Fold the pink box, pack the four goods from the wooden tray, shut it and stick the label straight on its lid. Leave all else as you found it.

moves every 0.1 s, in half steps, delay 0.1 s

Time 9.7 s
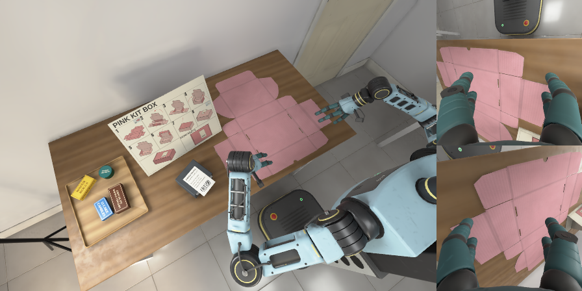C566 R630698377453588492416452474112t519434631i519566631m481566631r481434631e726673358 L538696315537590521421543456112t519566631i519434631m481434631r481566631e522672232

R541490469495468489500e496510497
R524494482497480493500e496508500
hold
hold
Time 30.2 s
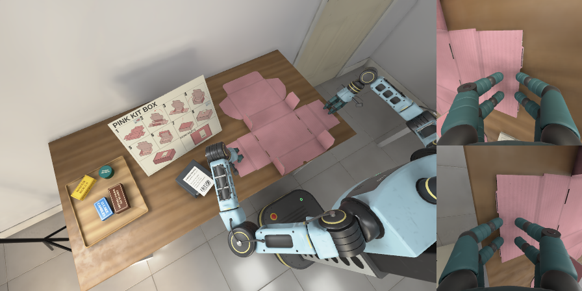C566 R649720405463591480421458456018t519482632i519517631m481517631r481482631e719680359 L519720333537591520421542456019t518518631i519483631m481484631r481517631e522679249

R496472495500500500500 L507472501
R491464491 L511464504t500498500
R486458489t499502499r500503499 L517460507t500497499r500497499
R477456485t499503499 L523456511r500496499
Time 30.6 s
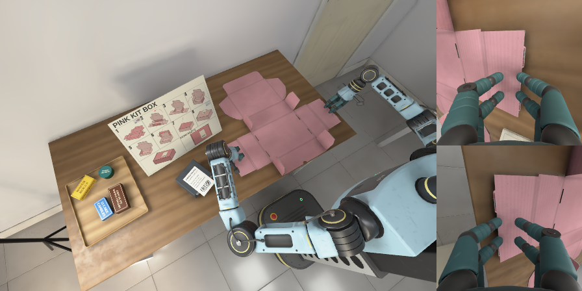C566 R649716405463591480421458456020t519481632i519517631m481517631r481480632e719679359 L520716333537591520421542456020t518519632i519483631m481484631r481520632e522678249

R471456481t499505498r500506498 L532456516t500494499r500494498
R463458478t500507498r500507498 L538458519t500493498r500493498
R456462474t500509498r500509498 L544462523t500491498r500491497
R450470471498498505500t500511497r500511497 L551470527r500490497
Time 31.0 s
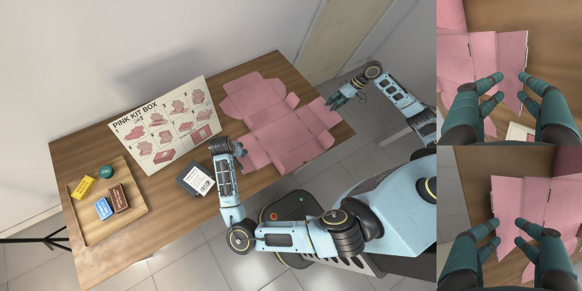C566 R646708403464591481420459456024t518477632i519517631m481517631r481477632e718678361 L523708335536591520420541456023t518522632i519483631m481484631r481522633e521677251

R447478468495498509500t500512497r500513497 L556478528505500491500t500488497r500488497
R443488465492500515500t500513497r500513497 L558488532508500485500r500488497
R441496466485500520500t500510498r500510498 L558498532512500479500t501491498
R445504469481500529500 L554504529516500470500t501498501
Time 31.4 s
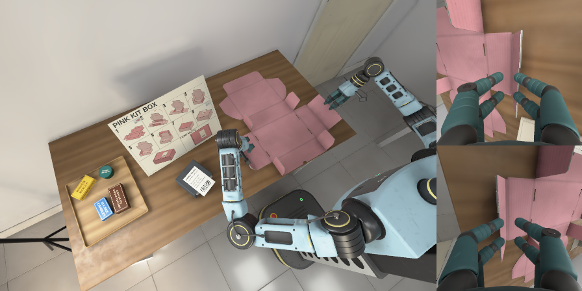C566 R639702399462590480422457455013t518488628i519517631m481517631r481488629e714678363 L530702338537590521421543457012t518512629i519483631m481484631r481512629e521677256

R450506471478500537500t500496503r500497503 L548506526521500461500t501504503r500504503
R456510473474500544500t500492504r500493504 L544510523525500455500t500508504r500508504
R458516474475500545500t500490505r500490505 L544516521525500455500t500511505r500510505
R461524474479500535500t500488505r500489504 L544524521519500466500t500513505r500512505
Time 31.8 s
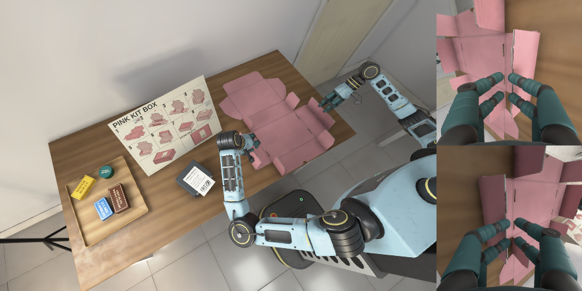C566 R631702395447579470431439461006t518494627i519517631m481517631r481494628e712682361 L538702343553579529431561462006t519506628i519483631m481484631r481506627e524682256

R462534476t500487505r500487504 L541534520t500514505r500513505
R467544478500500500500t500485504r500486504 L536544518500498500500t500515504r500515504
R469548482511500486500r500492502 L530548516492500515500t500509502r500506501
R480550485517500472500r500499500 L525550510485500529500t500505500r500500499
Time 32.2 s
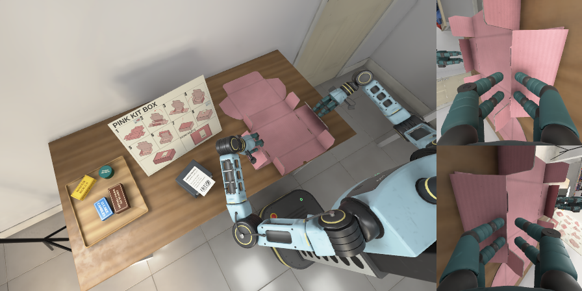C566 R624706391437569464440427466018t518483632i519517631m481517631r481483632e711688358 L544706347564569535440573467019t519518632i519483631m481484631r481517632e527687255

R488550490521500465500t501497500 L516548506480500536500
R496544497522502463500t501498500r500502499 L505544502481498538500t500502500
R502536499521502465500t501499500 L499536498482500536500t500501500
R503524501517500472500t500500501 L496526497485500529500t500501500r500499500
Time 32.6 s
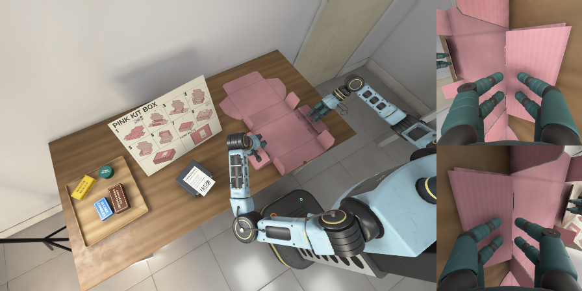C566 R622715390450582472429442460020t519480632i519517631m481517631r481482632e708687359 L547714348550582528428557460021t519520632i519483631m481484631r481518631e528687259

R503510501514500478500t500499501 L499510498488500521500t500501501
R502476499 L502476499491500513500
R503440501 L499440498
R520416508 L481416489499500503500
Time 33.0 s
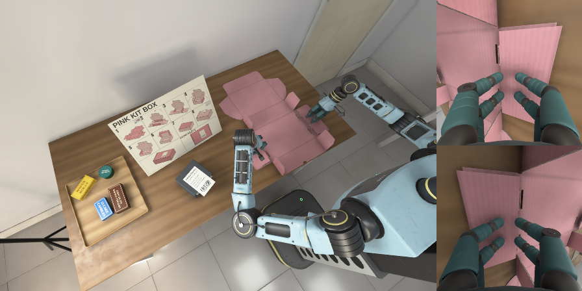C566 R622716390462590479422456456017t519484631i519517631m481517631r481483631e706686361 L547717348538590521421544456018t519517631i519483631m481484631r481516631e527685262

R541408520t499498500 L461408474
R564412531t499500500 L440412463t500499500
R574422538t500502499 L430422456t500498499e470452475
R559446529 L444446467e476460478
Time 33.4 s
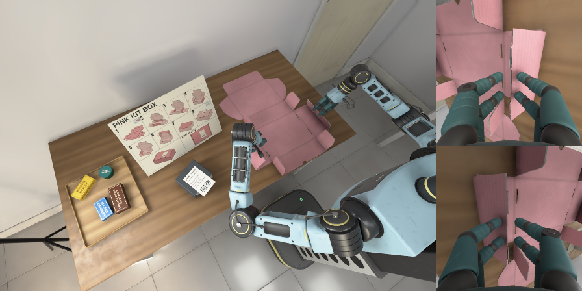C566 R627703393462590480421457456020t518480632i519517631m481517631r481483631e708681364 L541703345537591521421542456020t519519632i519483631m481484631r481517631e523680262

Rt500502499 L468470480t500498499
R514490506
Rt500501500
hold
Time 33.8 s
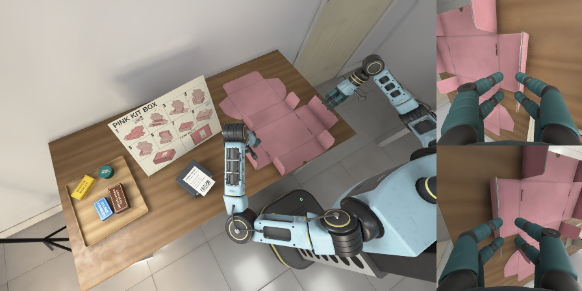C566 R634696397462590480421457455018t519482631i519517631m481517631r481483631e711677365 L534696341537590521421543456018t519517631i519483631m481484631r481517631e520675259

hold
hold
R484498508502500504500 L533496500501500497500
R468498518503500507500 L568492503501500493500
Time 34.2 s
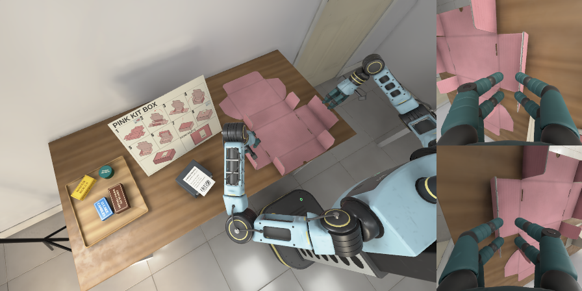C566 R635696397462590480421457455017t519483631i519517631m481517631r481483631e711677365 L534696341537591521421543456018t519517631i519483631m481484631r481517631e520675259

R450498529505498511500 L610486507501500488500
R438500537505498515500 L639482508501498484500
R423498544507498519500 L661482506502498481500
R415498550509498522500 L675486504503498479500
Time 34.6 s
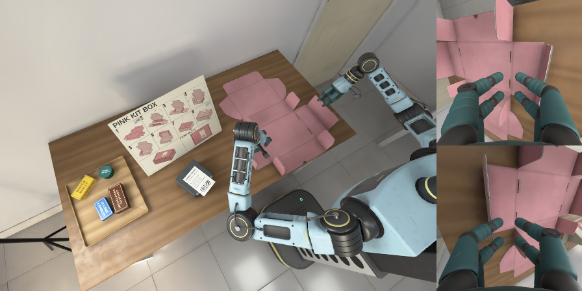C566 R628696401458589481424454454017t519483631i519517631m481517631r481483631e705678367 L549694342541589521423547456018t519517631i519483631m481484631r481517631e522678261

R406498554510498524500 L683492502502500477500
R404498558511498523500 L684498500502500477500
R399498558511498523500 L685502497502500477500
R400498560512498525500 L685506497502498477500
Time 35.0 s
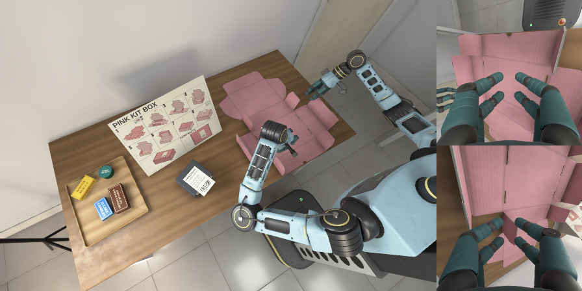C566 R613696410448583483431447451017t519483631i519517631m481517631r481483631e693677370 L578693343551583522429555456018t519517631i519483631m481484631r481517631e528685267

R399498558510498526500 L686508494502498477500
R401498557510498526500 L686508494505498478500
R405502555512500525500 L686508494505498478500
R414506551511500523500 L684510495505498478500
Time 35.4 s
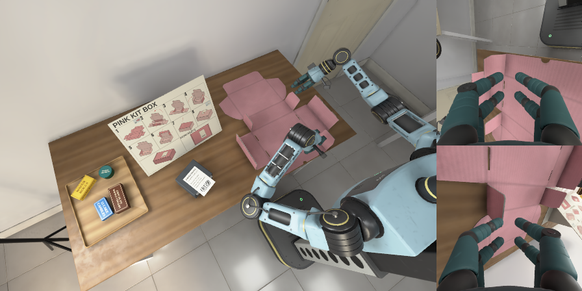C566 R596696420437576486440440447017t519483631i519517631m481517631r481483631e679674372 L608694343560577524437563456018t519517631i519483631m481484631r481517631e537692276

R437524535 L680516495502500477500
R460540519507500510500 L667524497503500479500e594542530
R481548507 L622548499
R495548498 L571570504
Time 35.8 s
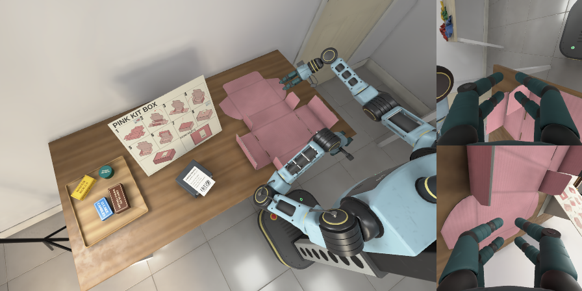C566 R584699427430570488446437444017t519483631i519517631m481517631r481483631e668669372 L637697342568569525445571456018t519517631i519483631m481484631r481517631e552699284

R501538493 L527572509502500495500
R503528488500502500500 L503560512
R504516489 L495538509
hold
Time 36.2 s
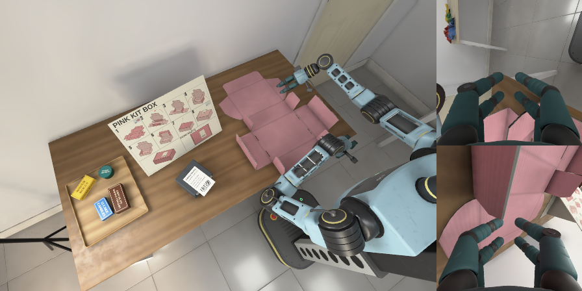C566 R584706427429569489447437443017t519483631i519517631m481517631r481483631e668672370 L646707344571566525448573456018t519517631i519483631m481484631r481517631e557703281

hold
hold
hold
hold
hold
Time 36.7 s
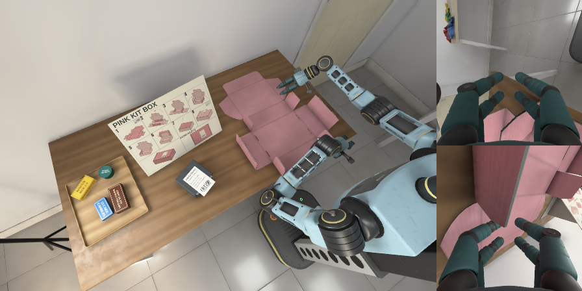C566 R584707426429569490447437444017t519483631i519517631m481517631r481483631e669674370 L645709344571566526448574457018t519517631i519483631m481484631r481517631e557703280

hold
R500496496
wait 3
R506500488 L496500506501498502500
R511502481 L493498512
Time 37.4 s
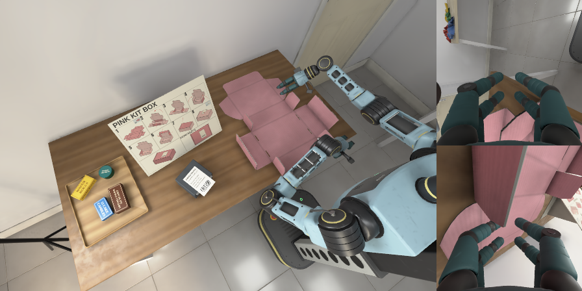C566 R584706426429569490447437444017t519483631i519517631m481517631r481483631e669674370 L645709345571566526448573457018t519517631i519483631m481484631r481517631e557703280

R515494475496498500500 L489492519
R516484472494498501500 L488482521502498499500
R518474469490496503500 L484472526503498496500
R522468463486496503500 L479466530502498495500
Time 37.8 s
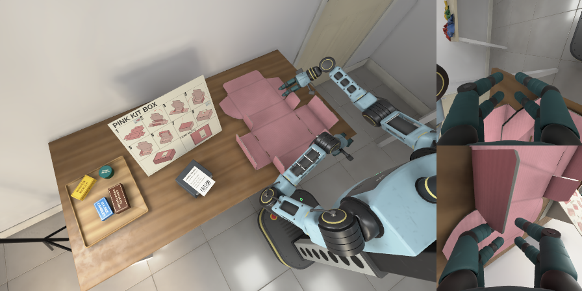C566 R586705423429569488447436445018t519483631i519517631m481517631r481483631e672677370 L644708348571566527448574456018t519517631i519483631m481484631r481517631e557702282

R527466456482496504500 L474464537504500494500
R531468449480496505500 L469464546504500494500r500501500
R534472441477496507500e545524492 L466466554505498493500
R537478438476496510500 L464470559507498492500
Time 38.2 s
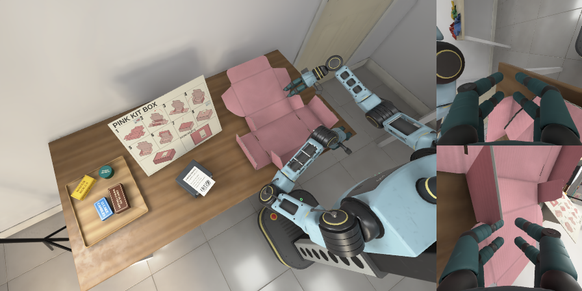C566 R590699416427566480450430449016t518484631i519517631m481517631r481483631e677679369 L640702353573563528451576457018t519517631i519483631m481484631r481513630e556700285

R539486434475496512500 L462476563508498489500r500505501
R538492437477496511500t501497501 L461484561508498489500r500507502
R537500438479496508500 L464492558r500508502
R532506442483498502500t501496501 L466498554r500508502
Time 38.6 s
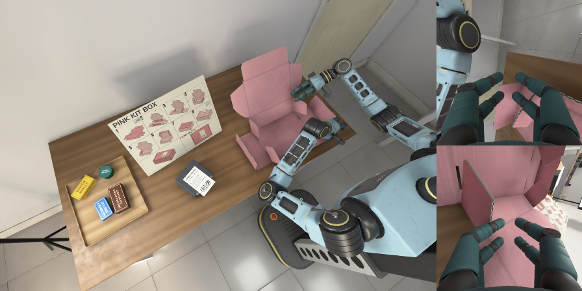C566 R596696406424559471455421457015t518486630i519517631m481517631r481483631e685684367 L634697363575558531455580459018t519517631i519483631m481484631r481513630e555698288

R529514446486498498500t501496501 L471506550501500497500r500508502
R526518452487498495500t501495501 L473510544r500508502
R520524459489498496500 L476516538
R517526467491500495500 L480520532r500507502
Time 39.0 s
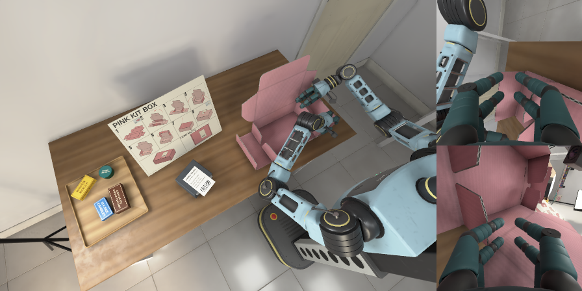C566 R601698398425557466455419463016t519484631i519517631m481517631r481483631e691688363 L630698371576557531457580459018t519517631i519483631m481484631r481516631e555696291

R511526477t500495501 L486518522r500507502
R506522486 L491514513
R503520492 Lr500508502
Rt500493502
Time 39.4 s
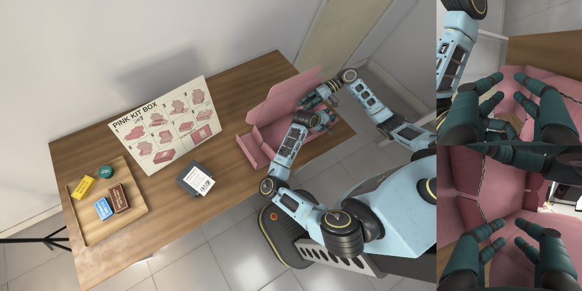C566 R603700394426557465454419465014t519486630i519517631m481517631r481486630e694690361 L628699374576557531456580460016t519515631i519483631m481484631r481515631e555695292

Rt500491503r500495502 Lt500503501
R496516497t500489503r500493502 Lr500510503
Rt500488504r500492503 Lr500511503
R496516497t501487504r500491503 Lt499504501r500512503
R496514497496500502500t501486504r500490503
R496512497494500501500r500490503 Lr500513503
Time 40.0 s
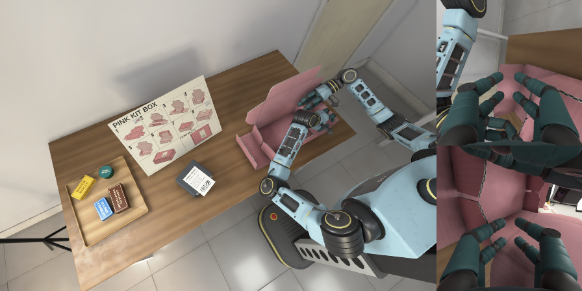C566 R603700394426558465453419465013t518487630i519517631m481517631r481487630e694690361 L628699375576557531456580460016t518515631i519483631m481484631r481514631e555694293

R502508490493500499500t500486503r500489503 Lt500504501
R507506479489500496500t500486503 Lr500514503
R515506466488500494500t500486502r500489502 Lt500504501
R520508459487500495500t501488502 Lt500504501r500515503
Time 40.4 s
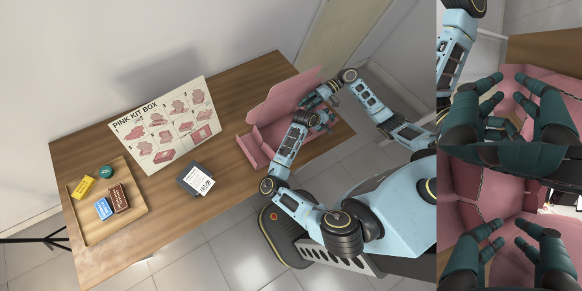C566 R604699393427558463452419467018t518482632i519517631m481517631r481484631e695690361 L628699375576557531456580459017t518516631i519483631m481484631r481514631e555695293

R522508458489500496500
R521508461t501497501 Lr500516503
R518508464t500508499r500490502 L498502501
R515510471t499511498 L498484501r500516503
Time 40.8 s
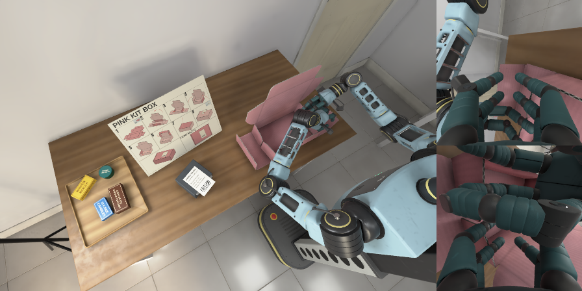C566 R608700386429558461450419470029t519472634i519517631m481517631r481484631e699692359 L628699375576557531456580460017t518517631i519483631m481484631r481515631e555695293

R510514480r500490502 L487462495501504502500t501503500r500516503
R505520487 L466444485505514506500t501500500
R503522492t500502499 L430446470511528517500t500498499r500505500
R499524494r500488503 L388468452514544529500t500497499r500492498
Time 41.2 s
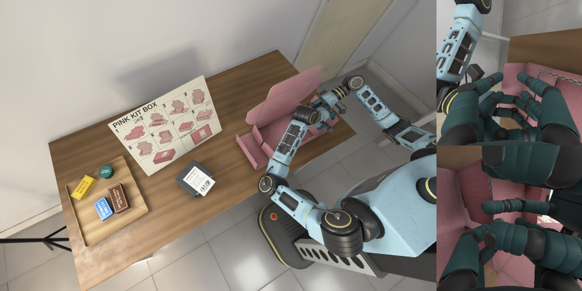C566 R609701383428558461450418471015t518486630i519517631m481517631r481485630e702693356 L625693374576559529453580462020t519520632i519483631m481484631r481529634e554693294

R500522496t501496501 L355492439516558537500r500488498
Rt501493502r500485504 L337504430517566540500r500489498
R500518496496500500500t501491503r500483504 L329510427519570544500r500493499
Rt501489503r500481504 L328510425519570544500
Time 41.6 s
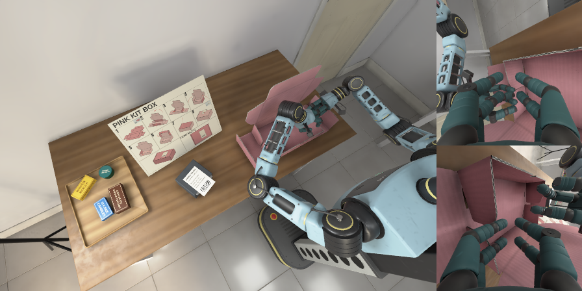C566 R610702383429558461450419470011t518490629i519517631m481517631r481489629e703693356 L602692364569571513430570488018t519517631i519483631m481484631r481519632e543686292

Rt501488504r500480504 L328512425518570547500e419434457
Rt501486504r500478504 L328512425518570547500e414418446
Rt501485504r500477504 L327512424518570547500e415408435
Rt502484504r500477504 L327510422518570547500e423406424
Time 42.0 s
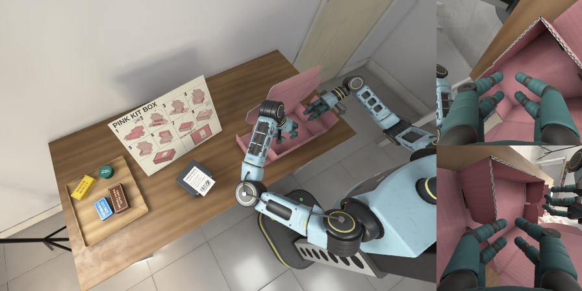C566 R610701383428558461450419471011t518489629i519517631m481517631r481488630e703693356 L574694352551586499417550526018t519517631i519483631m481484631r481517631e529676285

Rt502484504r500476504 L329508418518570547500e438420417
R500520496t502483504r500476504 L332506415518570547500e451438408
Rt502482504r500475504 L341512415517570545500e464454402
Rt502482504 L353524416517568545500
